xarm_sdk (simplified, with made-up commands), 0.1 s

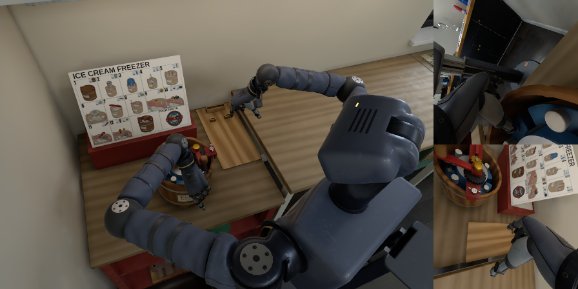R 525 -198 283, -13 -27 -95, 78 57 -27, 68, tips 15 -10 124, 15 102 125, 6 44 74, -10 40 66, -21 39 60. L 417 101 146, -7 -36 -93, 92 -38 8, 68, tips 14 9 123, 15 -104 124, 6 -44 74, -9 -40 66, -21 -39 60. Base. Camera 24 408 1063, 45 -43 -78, -63 -78 6
right.set_servo_cartesian([525.3, -197.9, 283.4, -164.4, 7.8, 128.6])
right.set_gripper_position(603)
right.move_thumb(15.2, -10.2, 123.6)
right.move_index(15.0, 102.0, 124.9)
right.move_middle(6.3, 43.7, 74.2)
right.move_ring(-9.9, 40.5, 66.0)
right.move_little(-21.1, 38.9, 59.9)
left.set_servo_cartesian([416.9, 100.8, 145.9, 175.1, 20.9, 65.9])
left.set_gripper_position(600)
left.move_thumb(14.0, 8.9, 122.6)
left.move_index(15.4, -104.0, 124.3)
left.move_middle(6.0, -43.8, 74.3)
left.move_ring(-9.5, -40.2, 66.5)
left.move_little(-21.0, -38.8, 60.0)
base.move(0.0, 0.0, 0.0)

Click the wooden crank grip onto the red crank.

right.set_servo_cartesian([526.5, -197.9, 282.7, -164.3, 7.8, 128.7])
right.move_thumb(14.5, -9.6, 123.9)
right.move_index(14.8, 103.0, 124.5)
right.move_ring(-9.9, 40.5, 65.3)
right.move_little(-20.9, 38.8, 59.9)
left.set_servo_cartesian([417.5, 99.8, 139.8, 175.4, 21.3, 66.5])
left.set_gripper_position(579)
left.move_thumb(18.9, 6.4, 122.7)
left.move_index(15.1, -103.5, 125.0)
left.move_middle(6.3, -43.4, 74.8)
left.move_ring(-9.5, -40.2, 66.4)
left.move_little(-20.8, -38.8, 59.9)
